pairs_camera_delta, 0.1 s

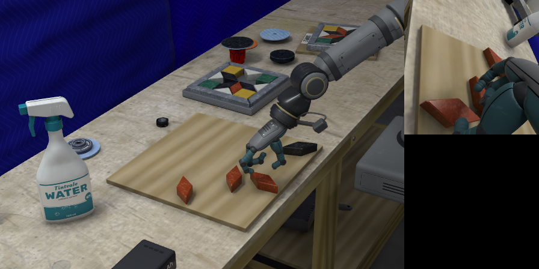R 129 80 1384, 4 87 49, -95 18 -25, 26, tips 13 13 90, 13 66 92, 5 36 62. Base. Camera 802, -4 -87 -49

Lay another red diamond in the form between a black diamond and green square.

position x=+2 y=+12 z=+7 grip=+1 thumb thumb_x=+0 thumb_y=+0 thumb_z=+0 index index_x=+0 index_y=+0 index_z=+0 middle middle_x=+0 middle_y=+0 middle_z=+0 | base forward=+0 left=+0 turn_left=+0.0
